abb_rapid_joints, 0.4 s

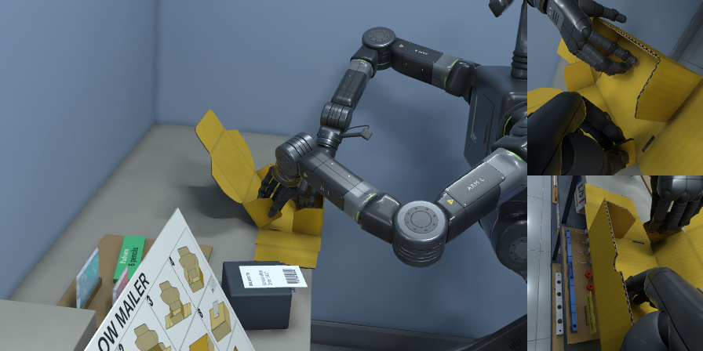R joints 105 37 -124 109 85 -26 20, 429 -63 841, -13 3 -99, 56 83 -5, 92, tips 16 -5 124, 21 102 125, 4 102 125, -13 103 122, -28 101 104. L joints 60 34 -53 88 84 -68 -68, 543 99 874, 38 -7 -92, 18 98 0, 0, tips 16 -39 124, 22 -53 125, 4 -52 125, -13 -50 122, -27 -50 110. Torso joints 262. Base. Camera 514 1469 1502, 4 -93 -37, -99 -8 8
T_ROB_R: MoveAbsJ [105.4,36.8,-124.4,109.5,85.2,-26.3,20.3], vmax, fine, tool0;
T_ROB_R: g_MoveTo 92.4;
T_ROB_R: Set_thumb [15.5,-5.0,123.8];
T_ROB_R: Set_index [20.9,102.4,125.4];
T_ROB_R: Set_middle [3.9,102.4,125.2];
T_ROB_R: Set_ring [-12.6,102.6,121.6];
T_ROB_R: Set_little [-27.8,101.5,103.9];
T_ROB_L: MoveAbsJ [60.3,34.3,-52.6,88.5,84.2,-68.2,-68.4], vmax, fine, tool0;
T_ROB_L: g_MoveTo 0.0;
T_ROB_L: Set_thumb [15.6,-39.2,124.0];
T_ROB_L: Set_index [21.5,-52.9,124.6];
T_ROB_L: Set_middle [4.5,-51.6,125.3];
T_ROB_L: Set_ring [-12.8,-49.7,121.8];
T_ROB_L: Set_little [-27.2,-49.5,109.6];
Set_torso [261.8];
Set_base [0.0,0.0,0.0];

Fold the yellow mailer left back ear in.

T_ROB_R: MoveAbsJ [105.0,36.1,-124.9,108.6,87.1,-27.7,19.1], vmax, fine, tool0;
T_ROB_R: g_MoveTo 88.4;
T_ROB_R: Set_thumb [15.4,-4.7,123.9];
T_ROB_R: Set_index [20.8,102.4,125.5];
T_ROB_R: Set_middle [3.2,95.2,127.1];
T_ROB_R: Set_ring [-12.5,102.8,121.6];
T_ROB_R: Set_little [-27.6,101.2,104.3];
T_ROB_L: MoveAbsJ [50.4,40.7,-50.7,102.0,73.6,-52.2,-70.9], vmax, fine, tool0;
T_ROB_L: g_MoveTo 0.2;
T_ROB_L: Set_thumb [16.4,-54.3,118.6];
T_ROB_L: Set_index [20.2,-45.2,121.8];
T_ROB_L: Set_middle [4.7,-45.9,122.4];
T_ROB_L: Set_ring [-11.9,-46.6,120.4];
T_ROB_L: Set_little [-27.1,-49.5,109.6];
